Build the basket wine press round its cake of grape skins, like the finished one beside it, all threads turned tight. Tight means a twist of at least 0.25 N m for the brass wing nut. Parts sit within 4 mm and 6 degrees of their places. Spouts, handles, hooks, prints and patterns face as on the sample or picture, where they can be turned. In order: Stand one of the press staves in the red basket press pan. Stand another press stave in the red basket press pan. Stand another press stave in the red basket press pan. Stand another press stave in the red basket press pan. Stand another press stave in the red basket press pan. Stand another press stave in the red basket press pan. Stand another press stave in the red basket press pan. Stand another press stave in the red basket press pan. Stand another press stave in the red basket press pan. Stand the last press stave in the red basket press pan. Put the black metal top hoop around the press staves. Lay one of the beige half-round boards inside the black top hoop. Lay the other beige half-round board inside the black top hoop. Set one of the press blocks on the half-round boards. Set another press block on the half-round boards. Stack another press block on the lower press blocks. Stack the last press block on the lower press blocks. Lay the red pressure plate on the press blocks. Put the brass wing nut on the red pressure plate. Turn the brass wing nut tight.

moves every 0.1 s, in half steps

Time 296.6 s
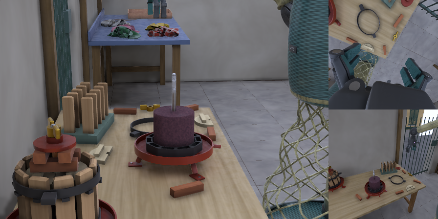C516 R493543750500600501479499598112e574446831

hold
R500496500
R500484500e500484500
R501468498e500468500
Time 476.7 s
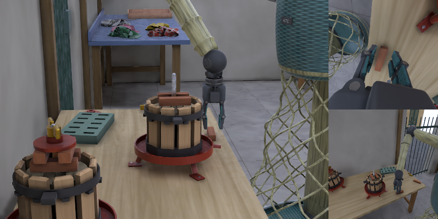C516 R546635679500600500400500501044e496484740

R497548500
R499544502e493544495
R500534500499498502500
R500520500
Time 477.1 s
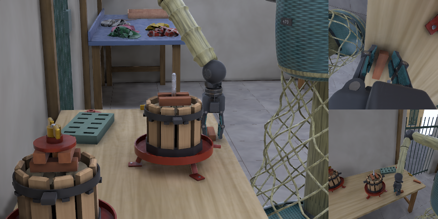C516 R546643679500600500400500500044e495493738

R500508500
hold
hold
R500498500500500500460
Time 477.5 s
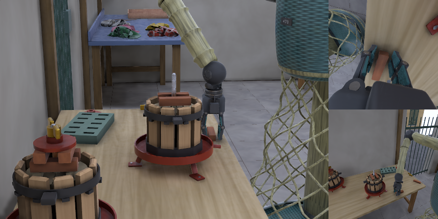C516 R546644679500600500400500500044e495494737

R501498498500500500460
R501500498500500500460
R500500500500500500470
hold
hold
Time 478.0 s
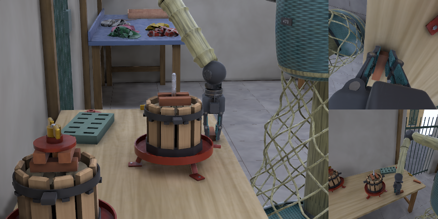C516 R546644679500600500400500500025e495494737

hold
hold
R501478498
R501448498
R500414500e510424524
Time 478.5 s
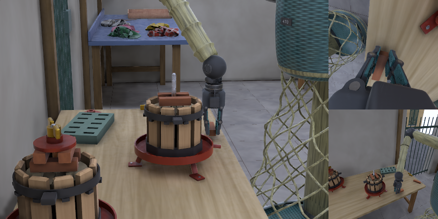C516 R546636679500600499400500500025e496489738

R500390500e516406533
R499378494501498498500e522396538
R498380489e526402536
R493390478501498498500e525418534
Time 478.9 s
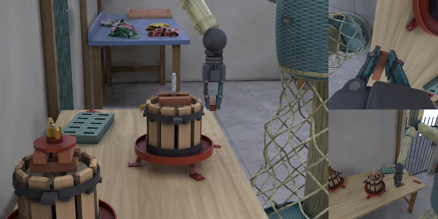C516 R545611678500600499400500499025e500468746

R489398468e524432529
R481412455500498500500e521450519
R476418444500498500500e518462510
R471430433500498500500e512478496
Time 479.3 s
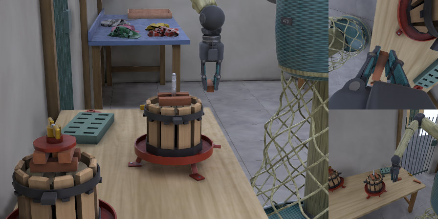C516 R541592667500600500400500498025e504456751

R466438420500498500500e509490484
R461450406500496500500e506502467
R458456397e505510455
R453462389500498500500e504518442
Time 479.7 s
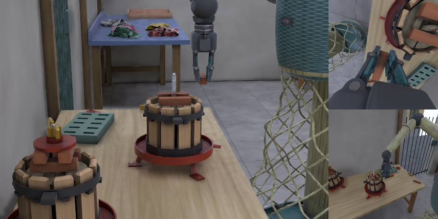C516 R532581647500600500400500496025e506456745

R451464385499498502500e506520436
R449468381499498502500e509524431
R451472382499498502500e510530426
R456482396e511530432
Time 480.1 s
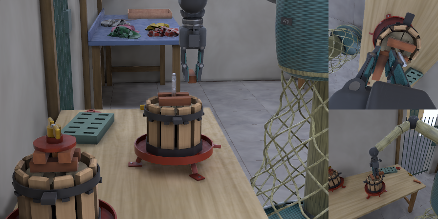C516 R522574621501600501400501494025e507461730

R464494416e510528441
R478512448
R489524478
R496520495
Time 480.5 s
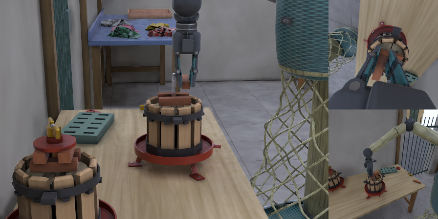C516 R518577611500600500400500494025e509467720

hold
hold
R500500500500498500500
R500500500
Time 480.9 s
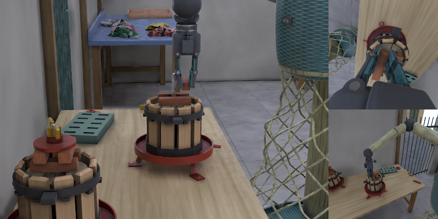C516 R518578611500600500400500493025e509467720

R498506503
R493516510
R492526511
R494530508
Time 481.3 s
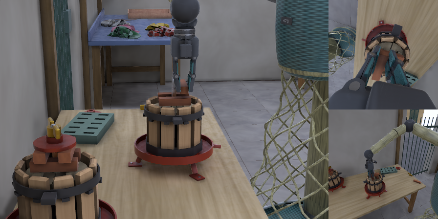C516 R516582613500600500400500493025e508469721

R498528503
R502520501e497514498
R503512500e497512498
hold
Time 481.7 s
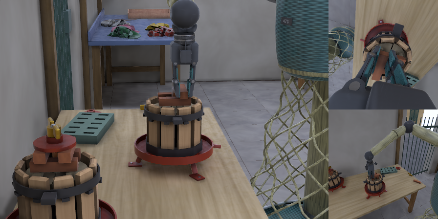C516 R516585613500600500400500493025e507471720

hold
hold
R500500500
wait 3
R501500498500500500510
